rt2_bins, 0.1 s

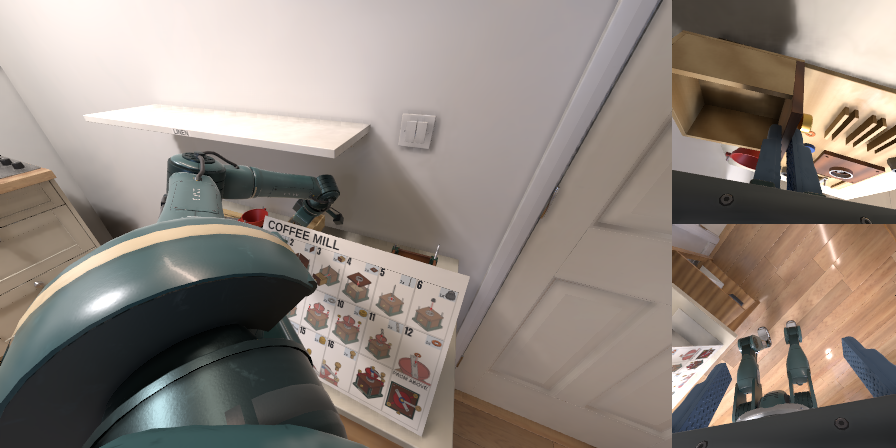R 391 -143 418, 0 0 -100, 0 -100 0, 110. L 320 683 106, -22 53 -82, -84 -52 -11, 7. Base. Head 57 34. Camera 77 75 560, 45 69 -56, 84 -54 0

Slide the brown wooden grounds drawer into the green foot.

0 128 128 128 128 128 128 0 139 112 131 134 121 124 255 128 128 128 128 128
